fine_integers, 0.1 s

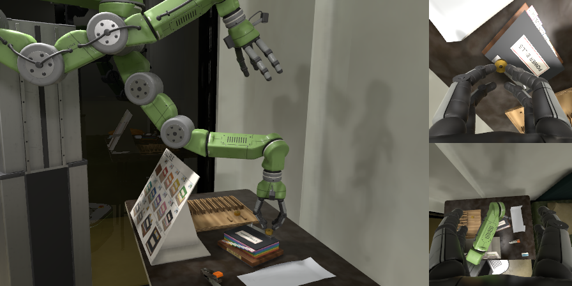R 465 405 579, 23 50 -83, 87 -48 -5, 126, tips 18 -74 147, 18 74 147, -18 74 147, -18 -74 147. L 470 483 93, 0 0 -100, -83 -56 0, 14, tips 18 15 147, 18 -15 147, -18 -15 146, -18 15 147. Base. Camera 1086 -462 578, -66 72 -20, 73 68 2
46484,40510,57934,-23602,-13670,-6696,12610,1842,-7386,14666,1842,7370,14671,-1842,7369,14672,-1842,-7369,14671,46996,48294,9284,-27720,14762,28,1401,1832,1502,14676,1842,-1499,14662,-1842,-1479,14648,-1842,1460,14653,0,0,0

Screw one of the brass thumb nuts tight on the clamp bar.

46475,40480,57945,-23603,-13668,-6691,12610,1842,-7381,14669,1842,7362,14675,-1842,7362,14675,-1842,-7362,14675,46585,47889,8960,-29837,9864,30,1362,1828,1499,14680,1842,-1481,14658,-1842,-1522,14715,-1842,1502,14709,4,4,0
